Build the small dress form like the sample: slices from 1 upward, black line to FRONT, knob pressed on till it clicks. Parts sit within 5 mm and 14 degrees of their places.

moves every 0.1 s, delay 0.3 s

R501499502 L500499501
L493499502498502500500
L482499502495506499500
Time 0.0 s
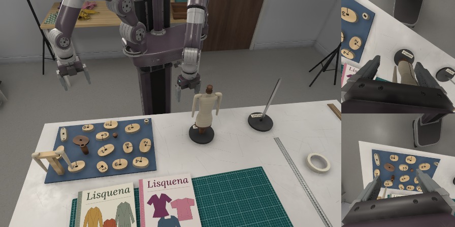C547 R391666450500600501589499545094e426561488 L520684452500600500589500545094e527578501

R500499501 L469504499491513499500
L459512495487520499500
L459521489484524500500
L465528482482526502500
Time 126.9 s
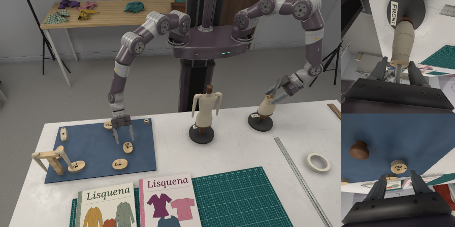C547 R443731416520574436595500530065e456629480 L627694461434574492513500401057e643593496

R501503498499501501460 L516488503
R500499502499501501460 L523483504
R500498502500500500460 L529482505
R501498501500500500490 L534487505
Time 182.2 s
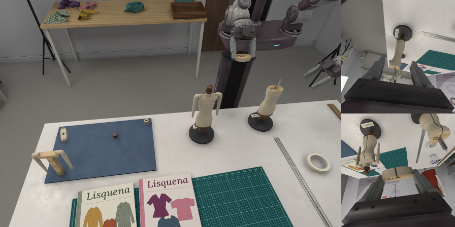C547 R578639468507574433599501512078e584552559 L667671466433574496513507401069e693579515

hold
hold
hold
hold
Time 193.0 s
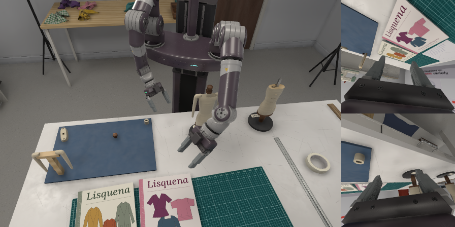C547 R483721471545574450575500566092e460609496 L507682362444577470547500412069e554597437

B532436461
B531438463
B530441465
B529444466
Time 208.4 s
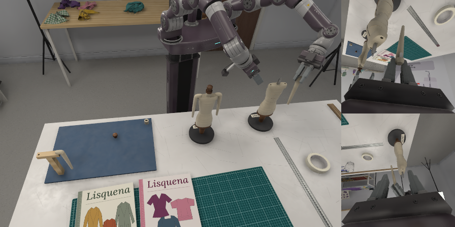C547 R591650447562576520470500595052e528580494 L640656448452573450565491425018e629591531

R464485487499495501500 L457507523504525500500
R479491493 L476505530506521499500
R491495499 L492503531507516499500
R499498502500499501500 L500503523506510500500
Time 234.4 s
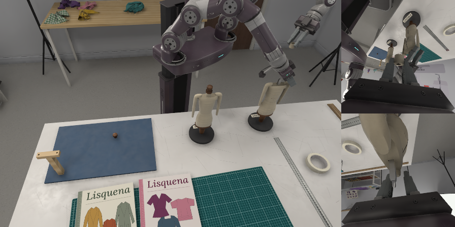C547 R645668464566575508487502599032e557581477 L647638498447574459561500421024e619563541

R490476472504504496500
R483488458503505498500
R473501449502505500500 L496501495
R466511448501505502500 L492503487
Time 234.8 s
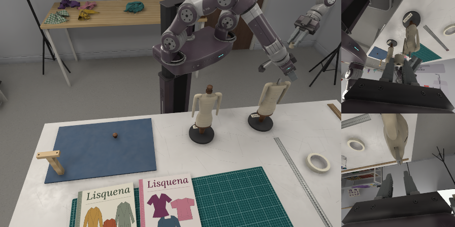C547 R642657459568573508489499599032e551574477 L646638498447574459561500421024e619563541

R462517449500505502500 L486507475
R460519451500505502500 L480511464
R460519451500505502500 L475515455500500500500
R460519451499505502500 L473517449
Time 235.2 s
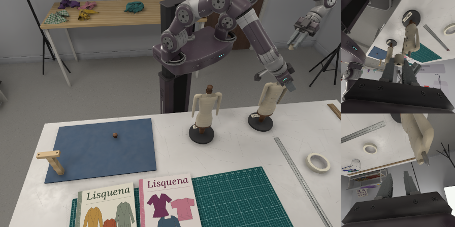C547 R631658439569573506496496600032e546574468 L645639494447574459561500420024e619564539

R460519450499506502500 L473517449
R460519451499506501500 L475516453
R460519452499506501500 L479513461
R459520453498506500500 L484510472
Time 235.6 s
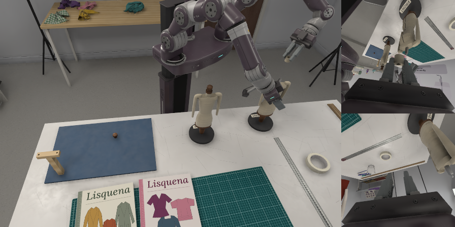C547 R615666418567574501502497600032e540577458 L635646475446575460560501420024e617565531

R460519456498506500500 L490507484
R462517458498506500500 L495504494
R469513465498505500500 L499502500
R477510474498504500500
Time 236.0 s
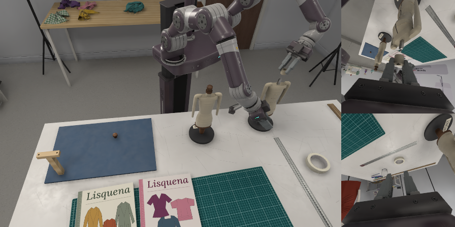C547 R598675398567574495511498599032e534583446 L628651460447574460560500420024e616569522

R486506485
hold
hold
R500499501
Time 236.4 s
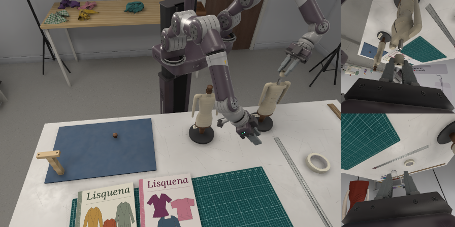C547 R587680384566574489517499599032e528589438 L627652459447574459561500420024e616569520

L499499501
hold
hold
R501499502 L500499501
hold
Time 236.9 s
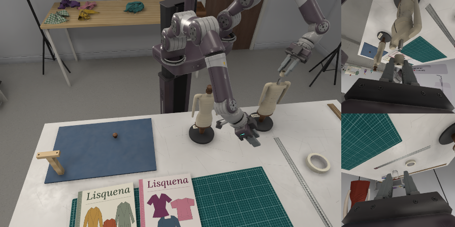C547 R586681383566574489517500599032e527590437 L627652459447574459561500420024e616569520

L500500502
hold
hold
L499502501
L499506502
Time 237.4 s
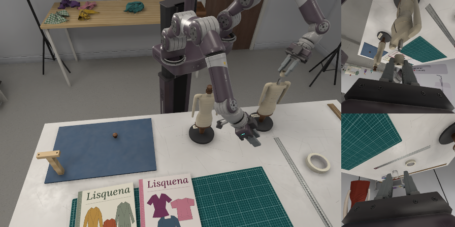C547 R587681384566574489517500599032e527590437 L628652459447574459561500420024e616569520

L499508502
L499509502
L499509501
L499510501
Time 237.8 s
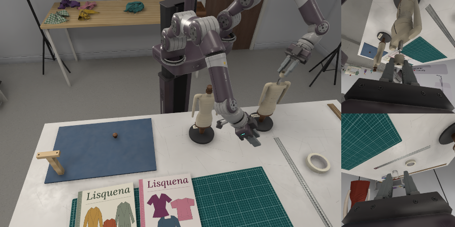C547 R587681384566574489517500599032e527590437 L628654460447574459561500420024e617570520

L499515501
L499520501
L500519501
L500513501
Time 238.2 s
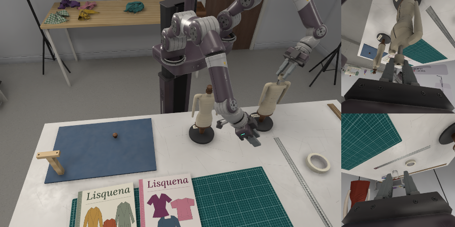C547 R587681384566574489517500599032e528590437 L627658460447574459560500420024e618572519

hold
L499501502
hold
hold
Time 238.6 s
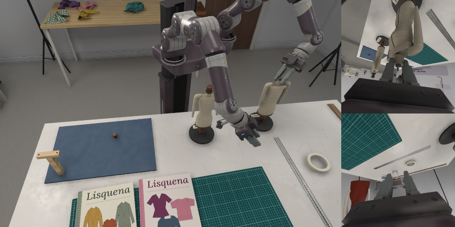C547 R587681384566574489517500599032e527590437 L628665460446574459560500420024e621575517

L499500501501500500514
hold
L499500501
hold
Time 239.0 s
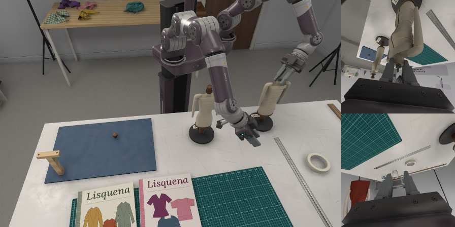C547 R586681384566574489517500599032e527590437 L628665460447574459561500420024e621575517

L500498501
L502491503
L504483504
L505477506
L505474506
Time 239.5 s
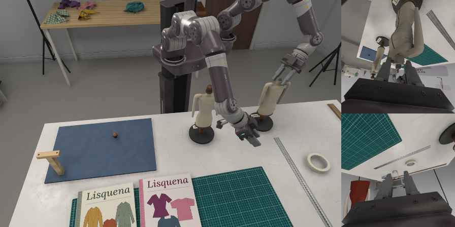C547 R587681384566574489517500599032e527590437 L627666460447575460561500420038e621575517

L507471507
L509469508
L511464509
L512461510
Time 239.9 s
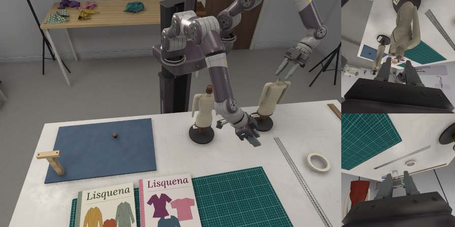C547 R587681384566574489517500599032e527590437 L630657461447575460561500421038e619572520

L511466509
L507476507
L503488504
hold
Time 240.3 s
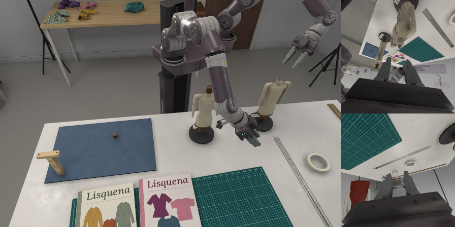C547 R587681384566574489517500599032e527590437 L634643465447575460561500421038e617567525

hold
L499499501
hold
B499495495
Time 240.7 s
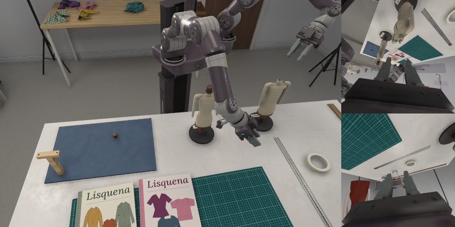C547 R587681384566574489517500599032e528590437 L636637467447575460561500421038e616566527

B497487485
B494477473
B491468462
B489458453
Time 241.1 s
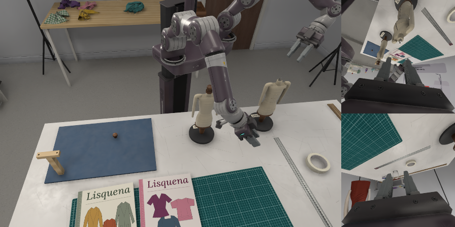C547 R585680383566574488518500598032e527590437 L636637466446574460560500420038e616566526

B486450444
R498499501 B484444436
B481440429
R499498502499500500500 L499499502499500500500 B480436424
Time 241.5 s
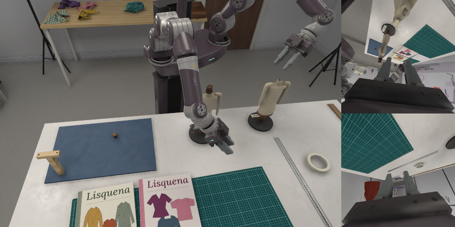C547 R552681372564574481529500596032e504590433 L612637448442575467550501414038e602566513

B479433420
B479431419
B479431420
L499499502 B479432421
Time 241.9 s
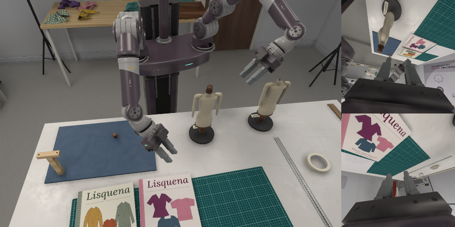C547 R492681363559574467548500588032e460590433 L567637425436574479531500405038e571566492

B480436425
B482440430
B484446436
B486453444
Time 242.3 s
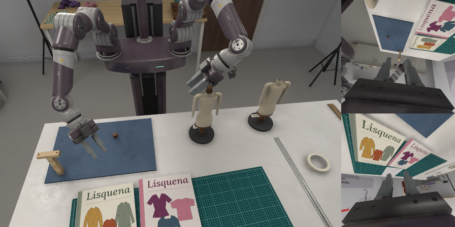C547 R424681368550574455567500574032e409590443 L510637411434574494509500400038e531566475

B489460453
B492468463
B494478474
B496488486
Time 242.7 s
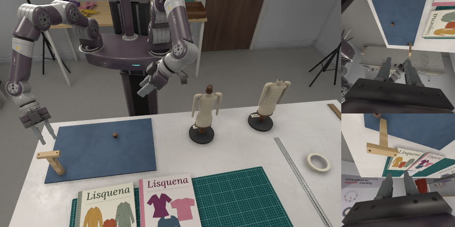C547 R374681383541574447579500561032e371590460 L467637410434575506491500400038e497566468

hold
hold
hold
hold
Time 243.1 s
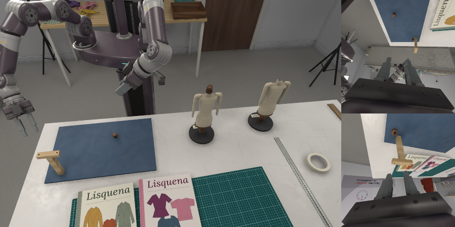C547 R356681390538574444583500556032e356590470 L451637412434575510484500401038e482566467

hold
hold
hold
hold
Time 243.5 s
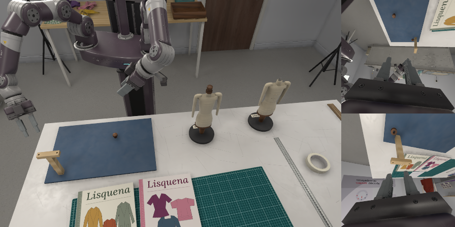C547 R358681390537574444583501556032e356590470 L452637411434574510484500401038e481566468

hold
R500511501500500500514 L498511503500501500504
R498525501501499500500 L493524506500503500500
R497542500502498500500 L488540508501504500500
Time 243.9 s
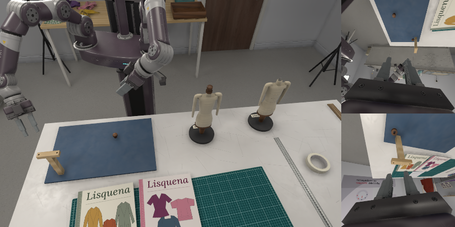C547 R358681390537574444583500556032e355590470 L452637411434574510484500401038e481566468

R496554499502498500500 L485551510501505501500
R499563498501498500500 L484559512501506501500
R502566497500498500500 L484563513501506500500
R506564496499498500500 L484564515500506500500
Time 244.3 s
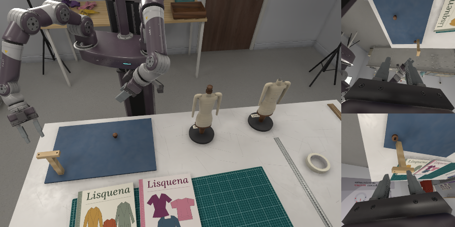C547 R357693390539575446582499558046e354597466 L448649414434574514480501402042e481569464

R508557496498498500500 L484563515500506500500
R508545497 L484563516500506500500
R506531498498499501500 L484563515499505499500
R503515499 L484563516499505499500
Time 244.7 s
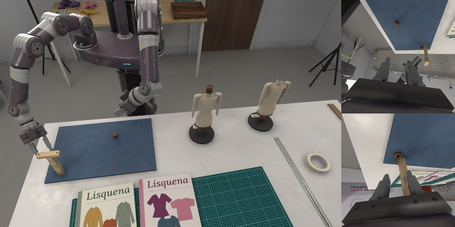C547 R358720388541575448580498560046e351620460 L441676418435573521471502404042e478580454

L484562516499505499500
L485559515498504500500
L486554514498503500500
L489542511498502499500
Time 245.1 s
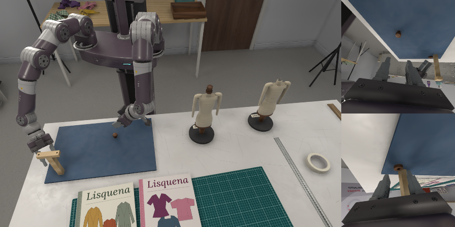C547 R360731387541574448579500562046e352634459 L434702425437573527463502407042e473597444

L493529507498502499500
L497514504
L499504502
hold
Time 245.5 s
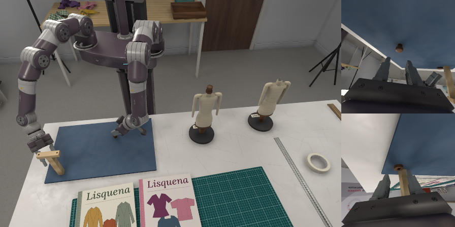C547 R360731387541575447579500562046e352634459 L429723429439574529458501409042e467615439

hold
R501499501
hold
L501499500
hold
